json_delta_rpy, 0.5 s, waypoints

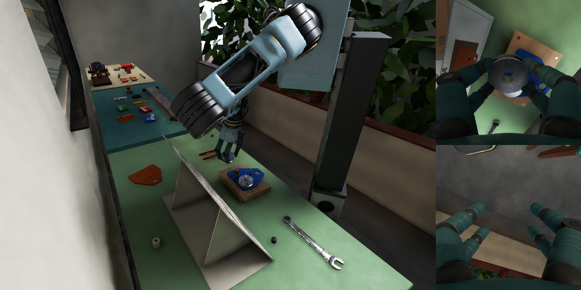R 265 -429 383, 0 0 -100, 99 -17 0, 56, tips 19 -36 130, 19 36 131, -19 36 131, -19 -36 131. L 266 134 144, 13 -2 -99, -22 -98 -1, 35, tips 19 26 130, 19 -26 131, -19 -26 131, -19 25 130. Base. Camera 1 823 620, 35 -79 -50, -92 -39 -2

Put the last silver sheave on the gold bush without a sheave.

{"right": {"position": {"x": -0.4, "y": -0.4, "z": -0.2}, "grip": 0.51, "thumb": {"thumb_x": 0.0, "thumb_y": -0.4, "thumb_z": 0.0}, "index": {"index_x": 0.0, "index_y": 0.3, "index_z": 0.0}, "middle": {"middle_x": 0.0, "middle_y": -0.2, "middle_z": 0.0}}, "left": {"position": {"x": -29.5, "y": -29.9, "z": -46.0}, "rotation": {"roll": -0.6, "pitch": -1.1, "yaw": -4.5}, "grip": 0.18, "thumb": {"thumb_x": -0.4, "thumb_y": -8.7, "thumb_z": -2.3}, "index": {"index_x": 0.0, "index_y": 13.8, "index_z": -3.9}, "middle": {"middle_x": 0.0, "middle_y": 15.3, "middle_z": -4.1}, "ring": {"ring_x": 0.0, "ring_y": -13.3, "ring_z": -3.7}}}
